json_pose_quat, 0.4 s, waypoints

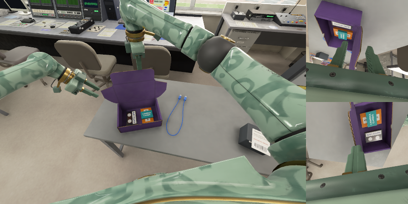R 566 -39 323, -1 0 -100, -100 0 1, 0. L 559 197 211, -3 -58 -81, 100 -3 -1, 40. Base. Head -11 53. Camera 126 -14 627, 59 -12 -80, -20 -98 0
{"right": {"position": [0.566, -0.039, 0.323], "rotation": [0.004, 0.708, -0.706, -0.003], "gripper": 0.000}, "left": {"position": [0.559, 0.197, 0.211], "rotation": [0.208, 0.682, 0.665, -0.223], "gripper": 0.040}, "base": [0.000, 0.000, 0.000], "head": [-0.200, 0.920]}

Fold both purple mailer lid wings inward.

{"right": {"position": [0.571, -0.039, 0.318], "rotation": [0.002, 0.706, -0.708, 0.001]}, "left": {"position": [0.564, 0.176, 0.185], "rotation": [0.207, 0.680, 0.668, -0.222]}}
